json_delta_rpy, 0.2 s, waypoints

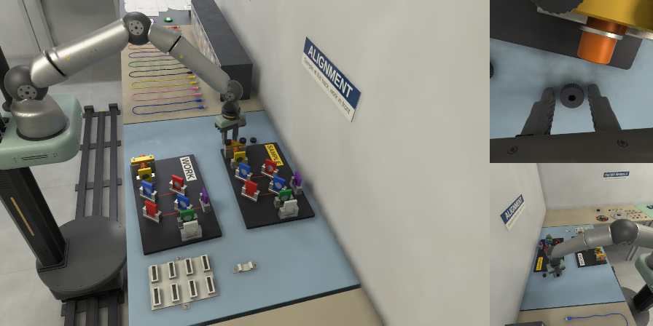R 681 -66 14, 0 0 -100, -95 -31 0, 36. Base. Camera 394 -1095 869, 24 70 -67, 96 -27 7

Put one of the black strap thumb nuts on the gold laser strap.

{"arm": {"position": {"x": -6.2, "y": -1.9, "z": 10.0}, "grip": 0.00}, "base": {"forward": 0.0, "left": -0.4, "turn_left": 0.0}}
